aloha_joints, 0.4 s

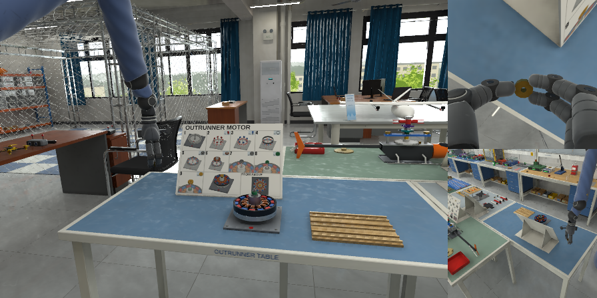R joints -14 131 -38 109 -27 23 -65, 455 -806 103, 0 0 -100, -100 3 0, 19, tips 0 -22 158, 15 19 160, -15 21 160. Torso joints 656. Base. Camera -763 -633 441, 90 -36 -23, -38 -92 -4
[-0.246, 2.295, -0.670, 1.899, -0.474, 0.404, -1.136, 0.13, 0.000, -0.022, 0.158, 0.015, 0.019, 0.160, -0.015, 0.021, 0.160, 0.656, 0.000, 0.000, 0.000]

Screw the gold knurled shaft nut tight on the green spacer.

[-0.115, 2.353, -0.886, 1.947, -0.407, 0.436, -1.345, 0.03, 0.000, -0.019, 0.157, 0.015, 0.016, 0.159, -0.015, 0.018, 0.159, 0.655, 0.000, 0.000, -0.001]
